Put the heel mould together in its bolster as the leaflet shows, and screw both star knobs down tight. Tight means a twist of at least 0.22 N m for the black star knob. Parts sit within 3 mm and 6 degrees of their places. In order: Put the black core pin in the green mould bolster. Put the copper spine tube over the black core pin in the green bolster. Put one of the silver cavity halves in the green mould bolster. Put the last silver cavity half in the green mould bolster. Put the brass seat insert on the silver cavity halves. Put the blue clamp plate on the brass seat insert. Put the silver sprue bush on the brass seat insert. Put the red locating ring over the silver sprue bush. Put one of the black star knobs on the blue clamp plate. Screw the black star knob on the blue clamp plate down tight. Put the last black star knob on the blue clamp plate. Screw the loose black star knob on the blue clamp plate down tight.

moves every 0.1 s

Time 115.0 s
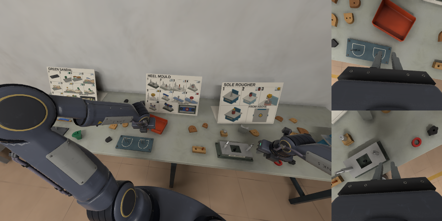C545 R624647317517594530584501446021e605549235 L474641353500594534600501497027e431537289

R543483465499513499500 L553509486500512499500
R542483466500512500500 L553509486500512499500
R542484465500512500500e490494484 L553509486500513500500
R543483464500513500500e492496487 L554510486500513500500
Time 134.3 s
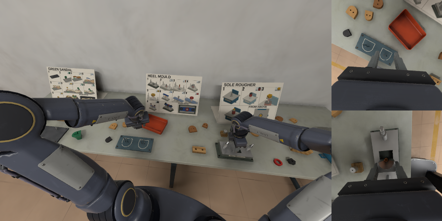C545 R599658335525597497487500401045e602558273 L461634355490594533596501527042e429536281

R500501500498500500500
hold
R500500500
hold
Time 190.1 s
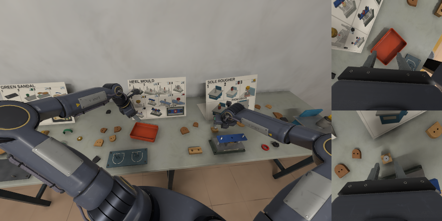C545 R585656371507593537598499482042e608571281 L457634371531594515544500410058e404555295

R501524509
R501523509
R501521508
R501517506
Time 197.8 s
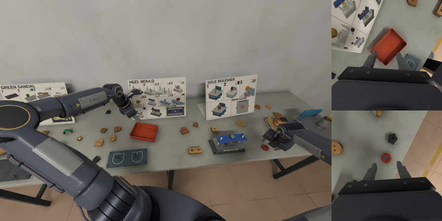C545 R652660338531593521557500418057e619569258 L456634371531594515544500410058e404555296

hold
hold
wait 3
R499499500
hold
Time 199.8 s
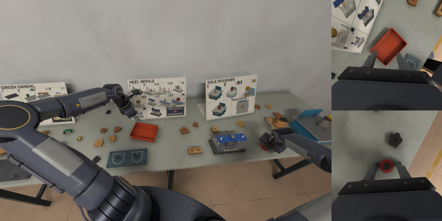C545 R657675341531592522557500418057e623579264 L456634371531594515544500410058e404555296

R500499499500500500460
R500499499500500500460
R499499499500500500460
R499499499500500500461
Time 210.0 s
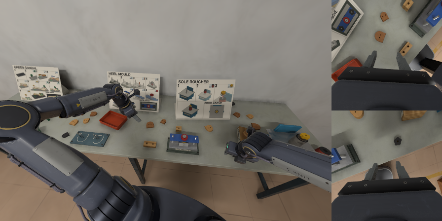C545 R581643315513595528592500460052e596542239 L457634371531594515544500410058e405555296

B546447534
B544450532
B543451531
B540454530
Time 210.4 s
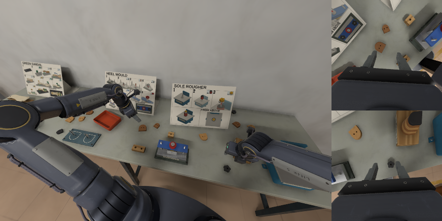C545 R581644315513595528592500460052e595542239 L457634371531594515544500410058e404555296

B537458527
B531463523
L497499498500500500500 B528467521
B523473518
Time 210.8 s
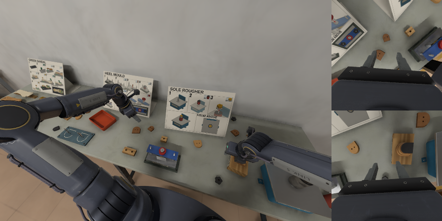C545 R581643315513595528592500460052e595542239 L456634371531594515544500410058e404555296

B517480513
B511486509
B507492505
hold
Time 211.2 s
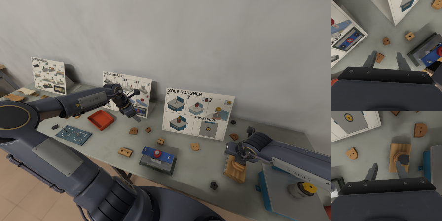C545 R581644315513595528592500460052e594542238 L456634371531594515544500410058e404555295

L499500500
hold
hold
hold
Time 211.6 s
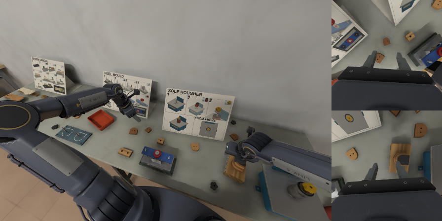C545 R581643315513595528592500460052e595542239 L456634371531594515544500410058e404555296

R491502487497499501500
R480505474493498503500
R470507463490497504500
R465510458489497505500
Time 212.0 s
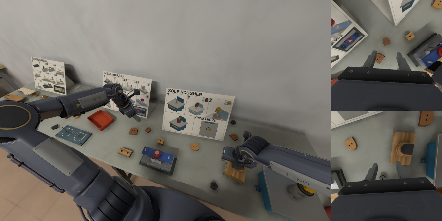C545 R573645306509598520593500462052e593540237 L456634371531594515544500410058e404555296

R466518459488497505500
R470526463487497505500
R478527472489497504500
R485524479492498504500
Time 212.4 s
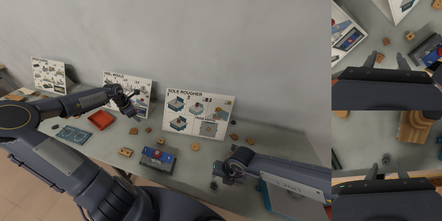C545 R561655291502600504594499466052e597544245 L456634371531594515544500410058e404555296

R492514489496499502500
hold
hold
hold
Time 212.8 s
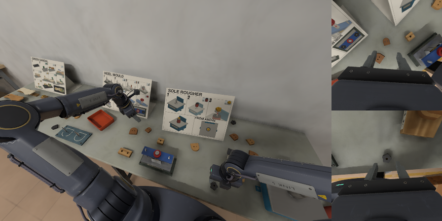C545 R558659288500600500594500467052e599546249 L456634371531594515544500410058e404555296

R501511500
R501522499
R500527499e513519530
R500526499
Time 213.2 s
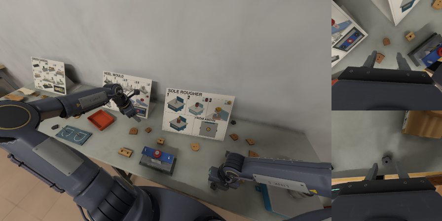C545 R559665289500600500594500467052e603551258 L457634371531594515544500410058e404555296

R499523499
R499518498
R500510498
R500503499
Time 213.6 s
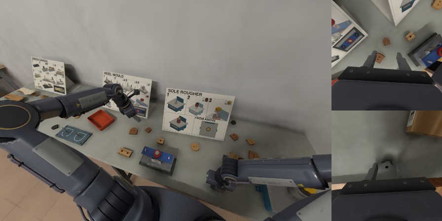C545 R558674288500600500594500467052e605557266 L456634371531594515544500410058e404555296

hold
hold
R501500499500500500460
R501500499500500500460
R500500499500500500460
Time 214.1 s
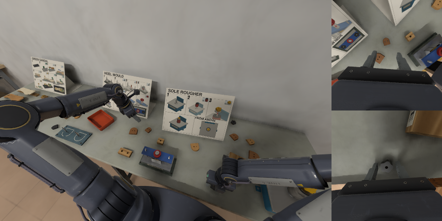C545 R559674288500600500594500467052e605557266 L456634371531594515544500410058e404555296

hold
R500499500500500500460
R500499499500500500465
hold
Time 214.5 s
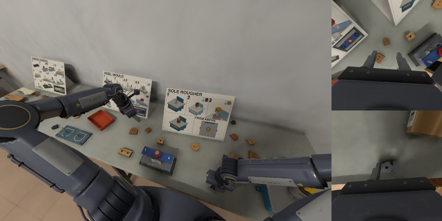C545 R558674288500600500594500467034e605557266 L456634371531594515544500410058e404555296

R500500499
hold
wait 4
R500487499
R498475500500498500500
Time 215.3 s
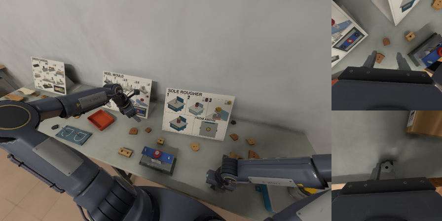C545 R558672288500600500594500467034e604555264 L456634371531594515544500410058e404555296

R492474503500492500500
R485480506500486501500
R481485509500483501500
R480487509500482500500
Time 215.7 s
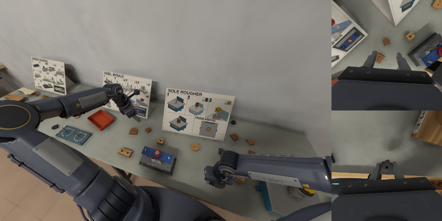C545 R553663291500600500599500484034e602551261 L456634371531594515544500410058e404555296

R480487509500481500500
R480487508500480500500e499506514
R480487508500480500500
R480487509500481500500
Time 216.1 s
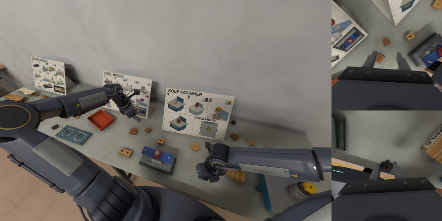C545 R544658295500600500599500513034e601553267 L456634371531594515544500410058e404555296

R480487509500482500500
R480487509500482500500
R480487509500481501500
R480488508500481501500
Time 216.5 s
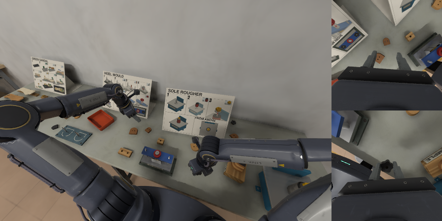C545 R537653299500600500593500536034e598555273 L456634371531594515544500410058e404555296

R480487508501481500500
R480487508501481500500
R480487509500481500500
R480487509500481500500
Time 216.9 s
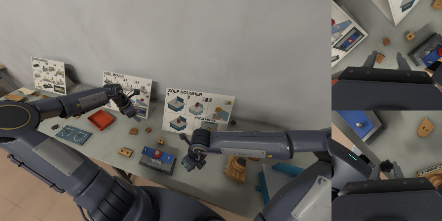C545 R528648303500600500579500561034e595557280 L457634371531594515544500410058e404555296

R480487509500482500500e492509518
R481488508500482500500
R481488508500481500500
R480487509501481500500
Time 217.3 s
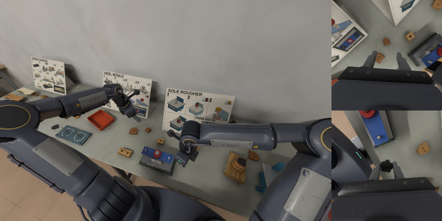C545 R519642308500600499556500583034e590560287 L457634371531594515544500410058e404555296

R480487509501481500500
R480487508500481501500
R481487508500482501500
R481487508500482500500
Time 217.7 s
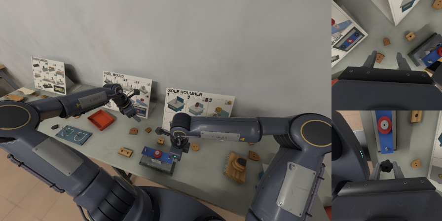C545 R510636312499600500531500595034e585563293 L457634371531594515544500410058e404555296

R481489508500482500500
R483494507500484500500
R490506504501490500500
R496516501501495500500
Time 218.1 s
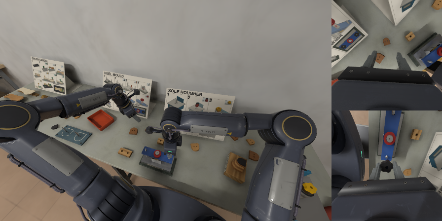C545 R503635315500600500509500600034e579566298 L457634371531594515544500410058e405555296

R500514499
hold
hold
hold
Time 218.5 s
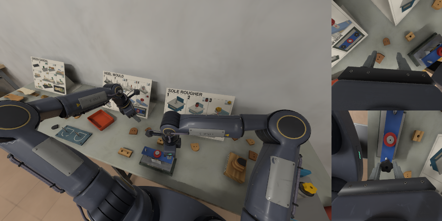C545 R503638315500600500508500600034e578567300 L457634371531594515544500410058e405555296

R501505498
R501510498e501508505
R501513498
R501512498
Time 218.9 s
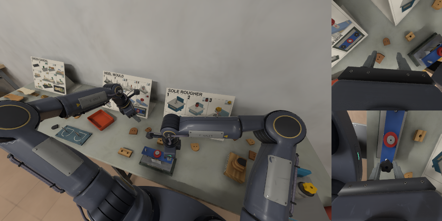C545 R503643315500600500508500600034e579569301 L457634371531594515544500410058e404555296

R501512498
R500510498
hold
R501501499
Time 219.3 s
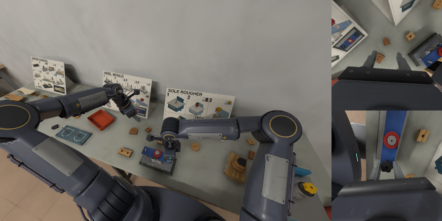C545 R503646315500600500508500600034e578571302 L457634371531594515544500410058e405555296

hold
hold
R500503499
R500507499
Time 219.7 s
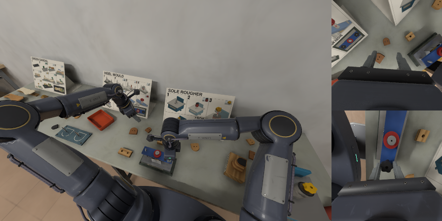C545 R503647315500600500508500600034e578571302 L457634371531594515544500410058e405555296

R501506498
R501502498
hold
hold
R501500499500521500500
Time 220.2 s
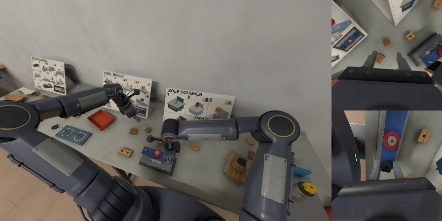C545 R503648315500600500511500599034e578571303 L457634371531594515544500410058e405555296

R501500499500542500500
R501500499500551500500
R501500499500551500500e495486492
R501500499500551500500
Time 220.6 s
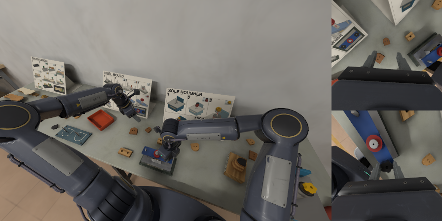C545 R503648315500600500575500566034e576565299 L457634371531594515544500410058e405555296

R501500499500551500500
R501500499500550500500
R501500499500552500500
R501500499500551500500
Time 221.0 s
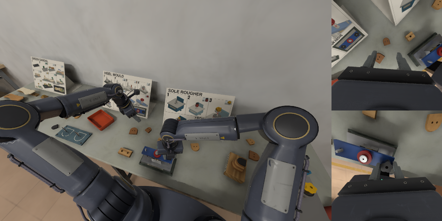C545 R503648315500600500600500497034e572559295 L457634371531594515544500410058e405555296

R502500499500550500500e492489492
R502500499500550500500
R502500499500550500500
R502500499500551500500
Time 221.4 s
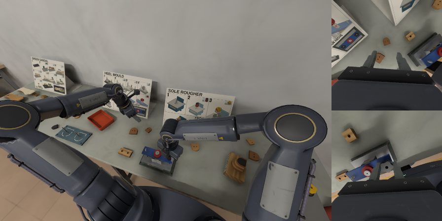C545 R503648315500600500572500430034e568553291 L457634371531594515544500410058e405555296

R502500499500552500500
R502500499500551500500
R502500499500548500500
R502500499500531500500
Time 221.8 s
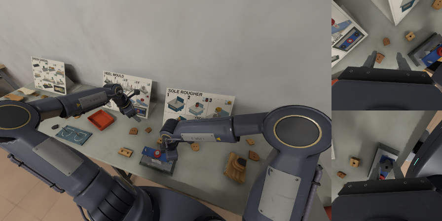C545 R503648315499600500510500400034e563548286 L457634371531594515544500410058e405555296

hold
hold
hold
R502500499500500499515
R502500499500500499510
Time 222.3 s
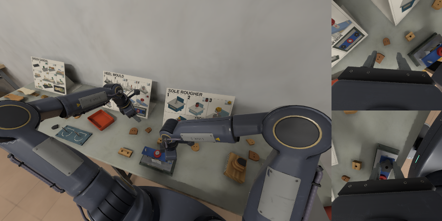C545 R503648315500600500505500400034e562548286 L457634371531594515544500410058e405555296

hold
hold
hold
hold
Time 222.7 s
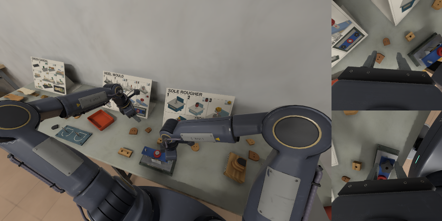C545 R503649315500600500505500400044e562548286 L457634371531594515544500410058e405555296

R500499498500487500500
R500499499500466500500
R501500499500451501500
R501500499500447501500
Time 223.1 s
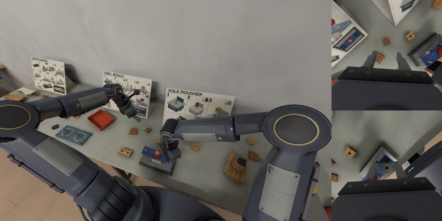C545 R503649315500600499554500416044e565550288 L457634371531594515544500410058e405555296

R500500498501445500500e514515513
R500499499501446500500
R501499499500446500500
R501499499500445500500
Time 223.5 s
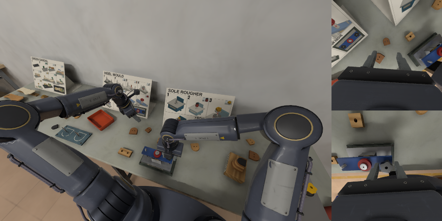C545 R503648315500600500598500481044e571556293 L457634371531594515544500410058e405555296

R500500498500445500500
R500500499500446500500
R500500499500445500500
R501500499500444500500e510519512
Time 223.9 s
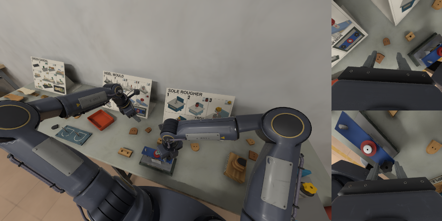C545 R503648315500600500581500559044e574563298 L457634371531594515544500410058e405555296

R501499499500446500500
R501499499500447501500
R500500499500446501500
R501500498501445500500
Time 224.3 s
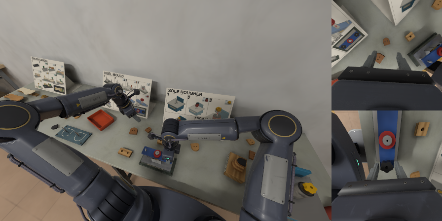C545 R503648315500600500514500599044e578570302 L457634371531594515544500410058e405555296

R501499499501446500500e505519510
R500499499500446500500
R500500499500445500500
R501500498500446500500
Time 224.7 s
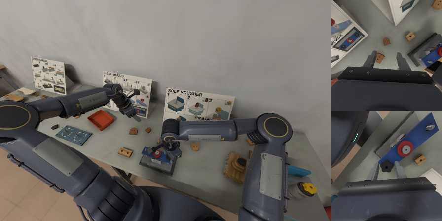C545 R503649315500600500439500579044e580578306 L457634371531594515544500410058e404555296

R501500498500445500500e503518507
R500500499500445500500
R500499500501445500500
R500499499501445500500e501516506
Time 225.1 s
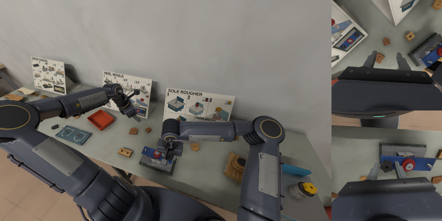C545 R503648315499600500400499509044e581584308 L457634371531594515544500410058e405555295

R501500498500445500500
R501500499500446500500
R501499499500445500500e499515505
R500499499501444499500
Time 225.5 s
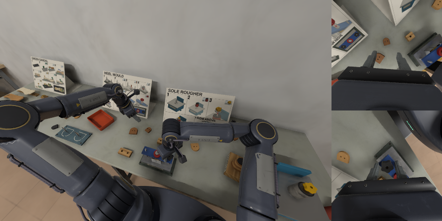C545 R503648315499600499424499434044e581591310 L457634371531594515544500410058e405555295

R500500499501457500500
R500500498500480500500
R501499498
hold
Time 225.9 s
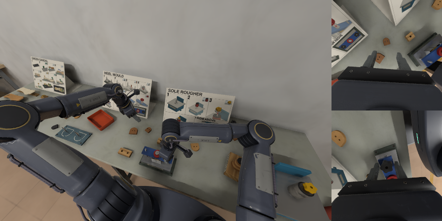C545 R503648315500600500446500416044e581593311 L457634371531594515544500410058e405555295

hold
R501500499500500500460
R501500499500500500460
R500500499500500500460
R500499499
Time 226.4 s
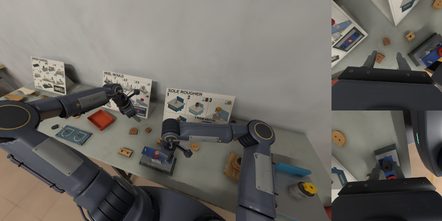C545 R503648315500600499446499416035e581593311 L457634371531594515544500410058e405555295

R501499499500500500464
R501499499
R501499499501512500500e500500500
R501499499501533500500
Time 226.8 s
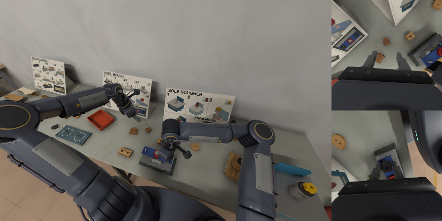C545 R503648315500600500435500424034e581593311 L457634371531594515544500410058e405555295

R501499499500547500500
R501499499500553500500e500487496
R501499499500554500500
R501499499500555500500
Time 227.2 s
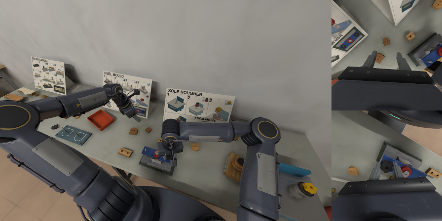C545 R503649315500600500400500491034e581588310 L457634371531594515544500410058e405555296

R501499499500554500500e499486495
R501499499500552500500
R501499499500553500500
R501499499500554500500e498486494
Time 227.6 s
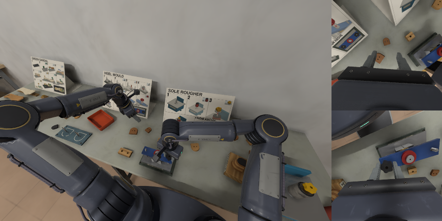C545 R503649315500600500424500564034e580581307 L457634371531594515544500410058e405555296

R501499499500554500500
R501499499500553500500
R501499499500554500500
R501499499500553500500e497485493
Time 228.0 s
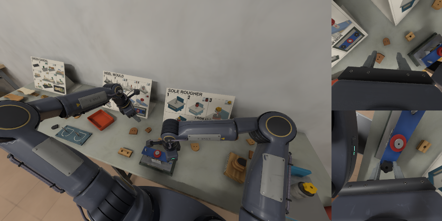C545 R503649315500600500491500600034e579574304 L457634371531594515544500410058e405555296

R501499499500553500500
R501499499500554500500
R501499499500554500500
R501499499500554500500
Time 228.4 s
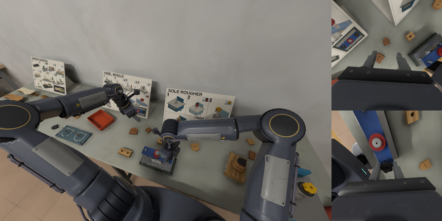C545 R503649315500600500558500581034e576567300 L457634371531594515544500410058e405555296

R501499499500553500500e495486492
R501499499500554500500
R501499499500554500500
R501499499500553500500
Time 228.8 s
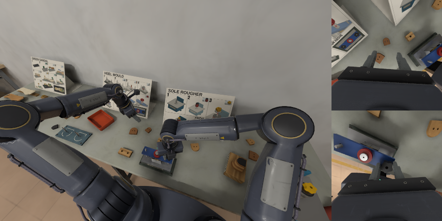C545 R503649315500600500600500507034e573561297 L457634371531594515544500410058e405555296

R501499499500554500500
R501499499500553500500
R501499499500553500500
R501499499500553500500
